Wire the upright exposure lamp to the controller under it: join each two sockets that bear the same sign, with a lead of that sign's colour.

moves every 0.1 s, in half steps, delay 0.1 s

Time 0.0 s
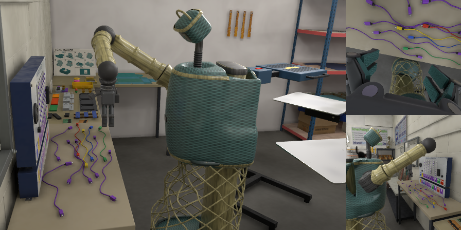C517 R433625614500600500483500598112e409541728

hold
R507500501
R517500502
R535500506
R558500510
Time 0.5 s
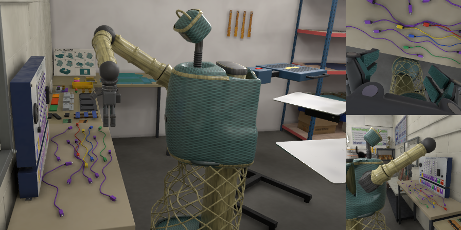C517 R437625614500600500483500598112e409540728

R576498512
R589498514
R587500515
R575500512
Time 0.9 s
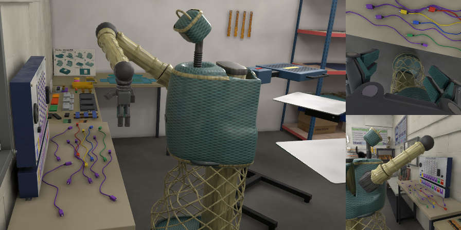C517 R455625617499600500483500598112e413535725

R553500510
R532500505
R518500504
hold
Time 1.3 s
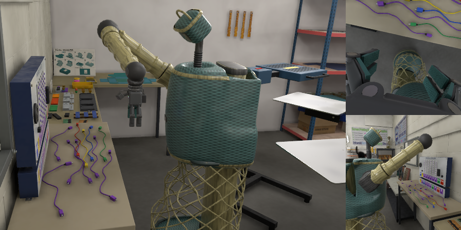C517 R463625619500600500483500598112e415533723

hold
hold
B500500502
B500500507
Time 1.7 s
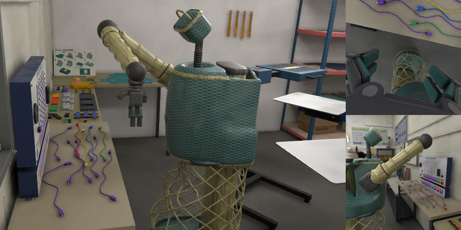C517 R463625619500600500483500598112e414533723

B500500514
B500500521
R501500497 B500500528
B500500534
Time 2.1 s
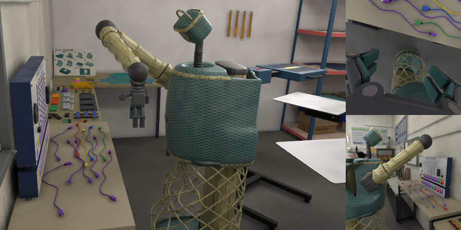C517 R467625614500600500477500597112e412533715

B500500540
B500500547
B500500553
R502500499 B500500558
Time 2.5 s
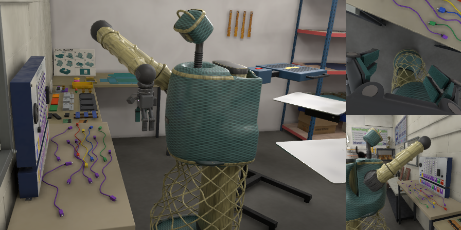C517 R478625604500600500464500593112e410533697

B500500563
R502500499 B500500567
B500500572
B500500575
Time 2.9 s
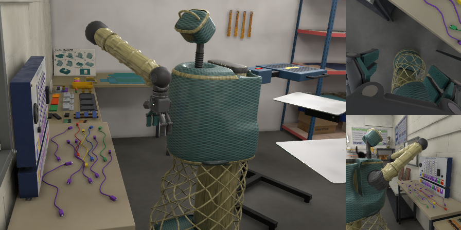C517 R493625593500600500448500586112e409533677

B500500579
B500500581
B500500583
B500500584
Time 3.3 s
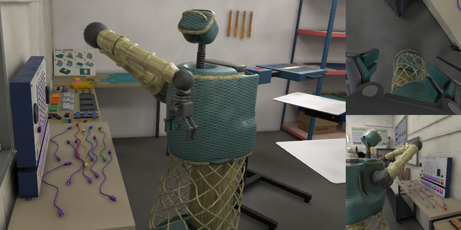C517 R519625582500600500428500569112e418533637

B500500586
B500500586
B500500586
B500500585
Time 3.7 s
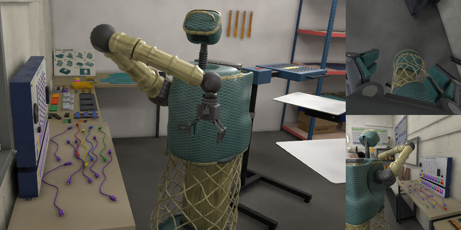C517 R546625578500600500412500548112e434533606

B500500583
B500500581
B500500579
B500500576
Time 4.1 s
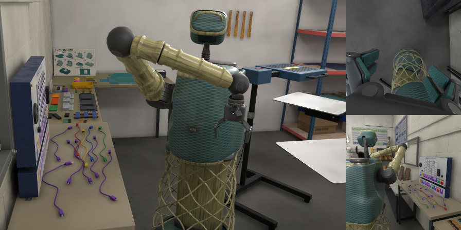C517 R572625582500600500403500525112e457533581

B500500572
B500500568
B500500564
B500500559
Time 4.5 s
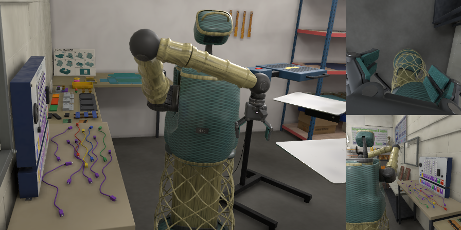C517 R591625588500600500400500507112e475533568

B500500553
B500500547
B500500542
B500500535
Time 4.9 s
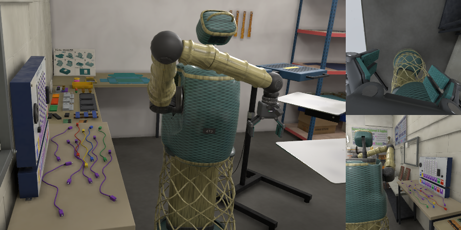C517 R607625597500600500400500491112e498533557

B500500529
R497500499 B500500522
B500500515
B500500508
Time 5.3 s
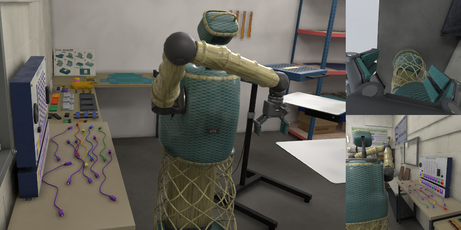C517 R612625601500600500401500484112e506533554

B502500502
B509500500
B518500499
B527500499
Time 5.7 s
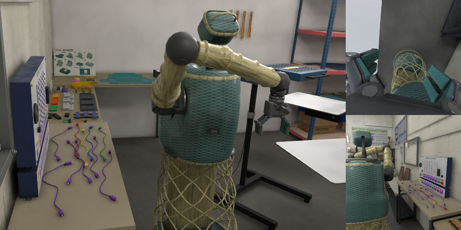C517 R613625598500600500401500483112e508533550

B536500500
B545500500
R501500497 B552500500
B558500500
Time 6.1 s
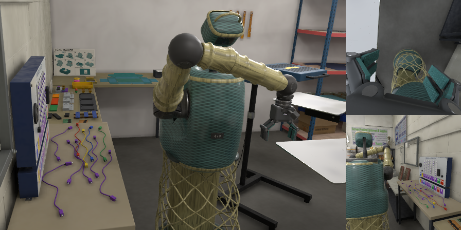C517 R616625580500600500401500483112e511533532

B563500500
B567500500
B569500500
B570500500
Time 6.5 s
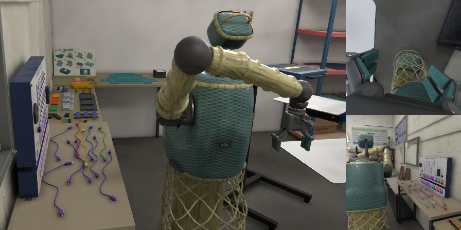C517 R621625552500600500401500483112e516533504

B570500500
B569500500
B565500500
B560500500
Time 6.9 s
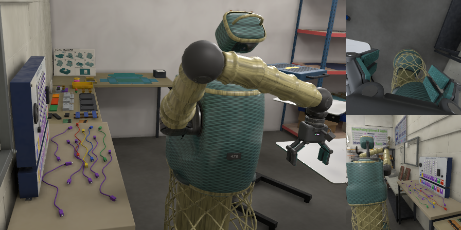C517 R626625523500600500401500483112e521533475

B555500500
B548500500
B540500500
B531500500
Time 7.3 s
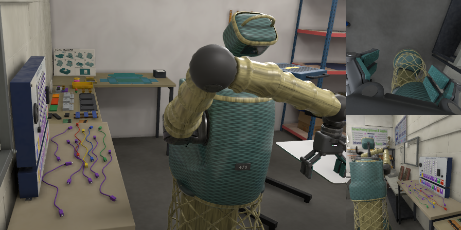C517 R629625502500600500401500483112e524533454

B522500500
B512500500
B504500499
B500500495
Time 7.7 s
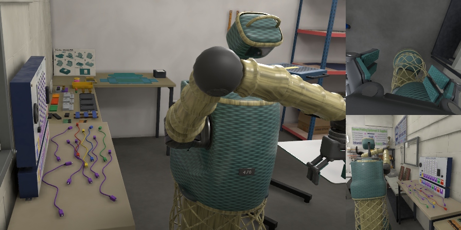C517 R630625496500600500401500483112e525533448

B499500489
B500500483
B500500478
B499500472
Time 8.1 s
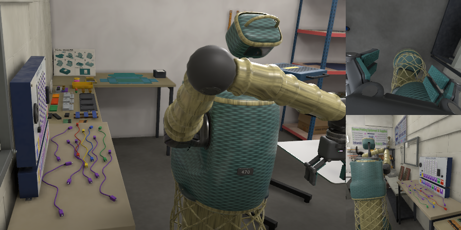C517 R626625493500600500401500488112e519533450

R498500501 B499500466
B500500461
B500500456
B500500451
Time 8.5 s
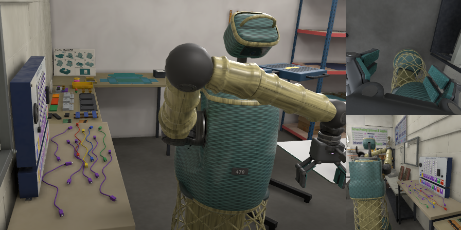C517 R616625487500600500400500499112e505533456

B500500446
B500500441
B500500437
B500500433
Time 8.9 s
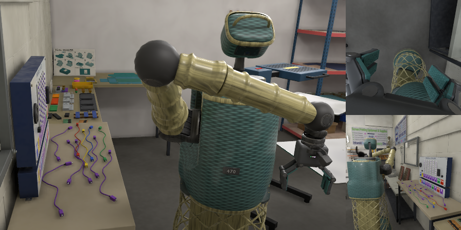C517 R599625479500600500401500516112e484533468

R500498500 B500500429
B500500426
B500500423
B500500421
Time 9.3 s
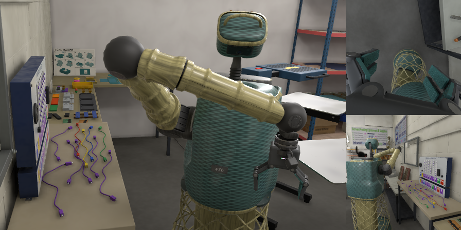C517 R576625474500600500407500537112e462533489

B500500418
R498500501 B500500416
B500500415
B500500414
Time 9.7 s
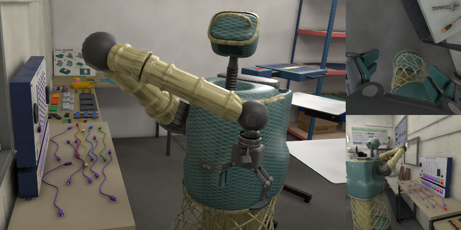C517 R549625475500600500419500559112e442533517

B500500413
B500500413
B500500413
B500500414
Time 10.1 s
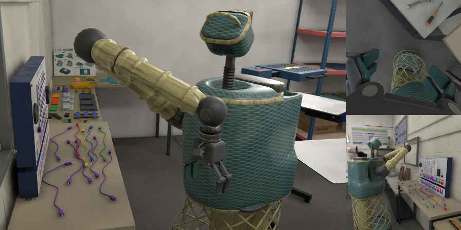C517 R522625482500600500437500578112e430533551

B500500415
B500500416
R502500499 B500500417
B500500420
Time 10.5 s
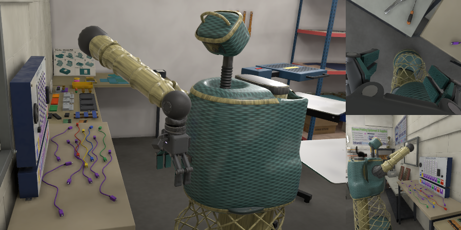C517 R499625496500600500459500591112e426533585

B500500423
B500500425
B500500428
B500500432
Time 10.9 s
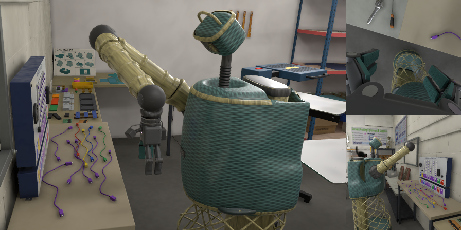C517 R484625510500600500478500598112e429533609

B500500436
B500500441
B500500445
B500500449
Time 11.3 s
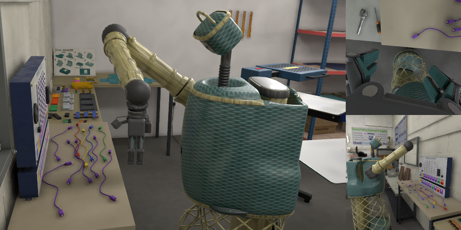C517 R471625528500600500498500600112e440533639

B500500454
B500500460
R501500497 B500500465
B500500471
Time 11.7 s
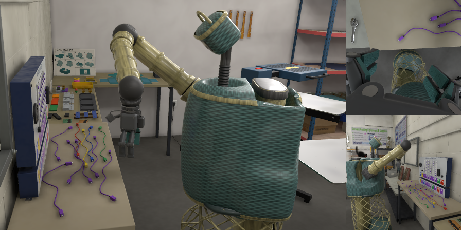C517 R466625539500600500510500600112e446533651

B500500477
B500500482
R501500497 B500500488
B500500494
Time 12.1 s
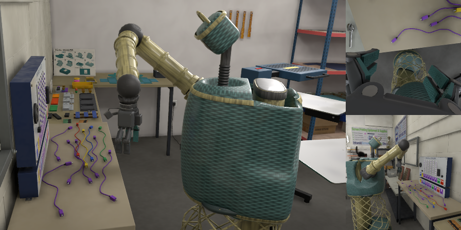C517 R463625546500600500516500599112e452533660

hold
hold
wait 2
R497500499498500501500
R495500498496502502500
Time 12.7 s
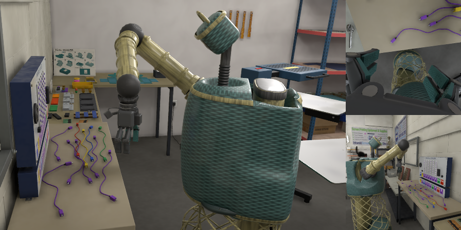C517 R463625546500600500517500599112e453533661

R492500498495502503500e498506510
R486498496493504504500e496510514
R482498496490504507500e494512519
R479498495489506508500e496514522
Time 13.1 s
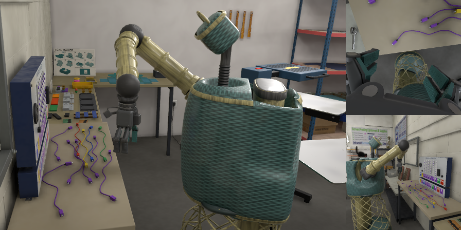C517 R461625545497600496519505598112e452535664

R478496493486506508500e495516525
R473494492482506509500e496520531
R468492492481508510500e495522534
R467492493479508511500e495526537
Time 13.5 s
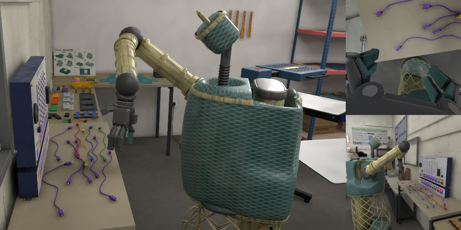C517 R456624544492599486522515596112e451538668

R464488492477510512500e495526541
R464486492474510514500e497530545
R462482493471510513500e499532548
R460478494470510511500e498538551
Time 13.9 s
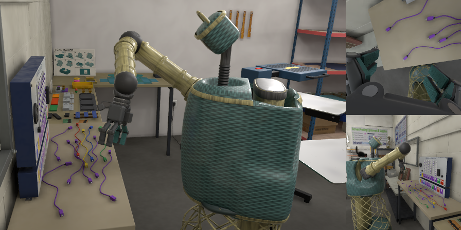C517 R449622542481594471526533590112e450543676

R459474495468510512500e501538554
R460472497466510513500e502542555
R463466499465508514500e504544559
R463464504462508513500e506548562
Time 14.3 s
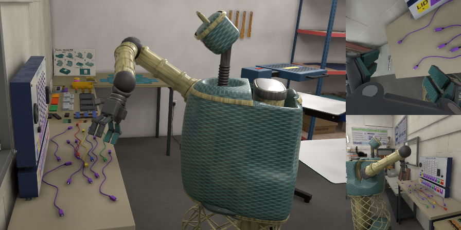C517 R439615541469581450529558576112e450554691

R465460507461508512500
R469456510461506512500
R474454514461504512500
R478454518461502512500e519556565
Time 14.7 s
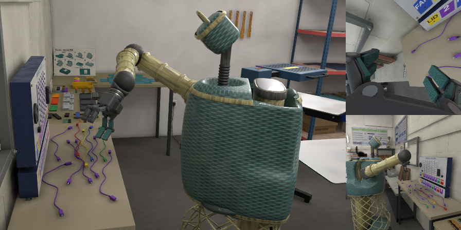C517 R432606542460560431526580555112e453565704

R484452522459500513500e522554563
R493448524459498513500e524556562
R499446523461494512500e525556559
R507446521461490512500e525554552
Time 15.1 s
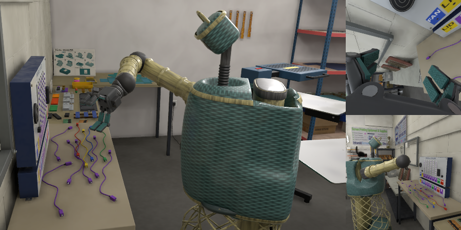C517 R429597547456538418519593532112e457573714

R520442516464484513500e523550544
R534438509466476513500e521542539
R547440502470470516500e515536528
R560444498474464516500e510528519
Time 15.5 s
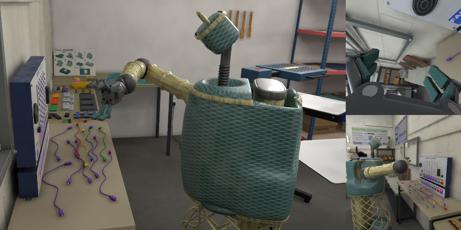C517 R434583550466508406507600506112e463583725

R570452492481458515500e503522510
R577464491488454516500e499514503
R579480494496452518500e496510497
R577496500505452518500e494512497
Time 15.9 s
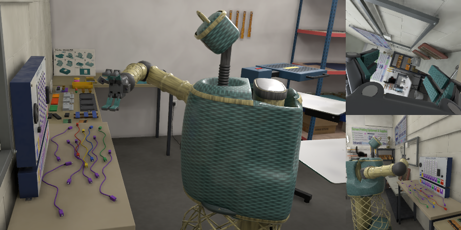C517 R450574549496495400495600495112e463586726

R572508507510456515500e494512497
R563528512517458516500e493508495
R555538518525462516500e494502494
R544548524529466516500e494504494
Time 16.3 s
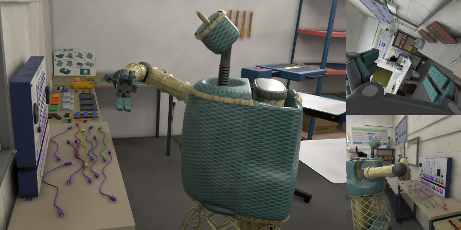C517 R464577552527505404484599501112e463587726

R533558528534470516500e494504497
R521564534539474518500e492504493
R508568536542480519500e494496492
R495568541543486518500e494498494
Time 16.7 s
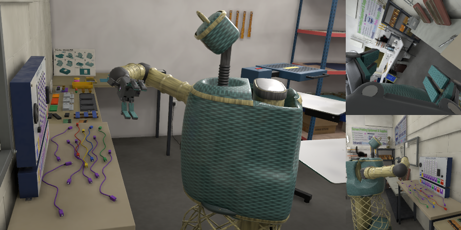C517 R470590559542533416470593521112e462588725

R483566545543490518500e494498494
R473564548544496519500e494500494
R467560549544500519500e494498494
R459554551544504519500e494498492
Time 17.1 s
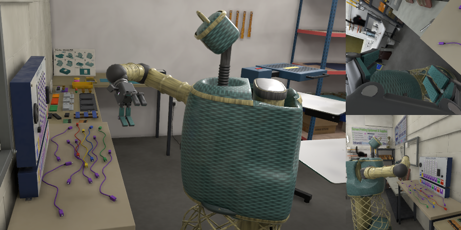C517 R467603568541559430459580543112e461589725

R453548552543508518500e494496494
R449542552542510519500e494494494
R449534552540512520500e494494494
R449526552537516519500e495498496
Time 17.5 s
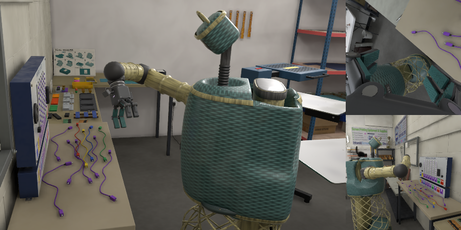C517 R457613579528582450453557567112e461589724

R449520550534516518500e494496494
R451514549532516517500e494496494
R454510545529518516500e495494491
R457506543526518515500e497494495
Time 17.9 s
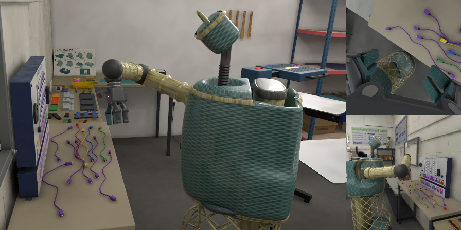C517 R445619592510595472457530585112e460589724

R462502539524516515500e495498496
R466498534521514514500e495496496
R469498530517514511500e496500497
R474496527515512510500e497498495
